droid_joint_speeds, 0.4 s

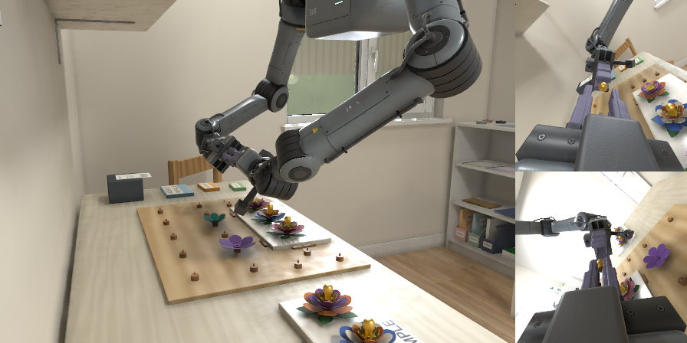R joints 4 23 -28 78 -67 28 38, 334 -5 194, 0 100 0, 70 0 -71, 9. L joints 20 44 -66 86 -25 48 -27, 337 53 196, 0 -100 0, -71 0 -71, 29. Torso joints 715. Base. Camera 657 1015 381, -34 -92 -20, -94 35 -1

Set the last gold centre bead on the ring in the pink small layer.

[0.00, 0.00, 0.00, 0.00, 0.00, 0.00, 0.00, 1.00, 0.00, -0.08, -0.01, 0.00, 0.01, -0.07, 0.00, 0.70, 0.000, 0.000, 0.000, 0.000]
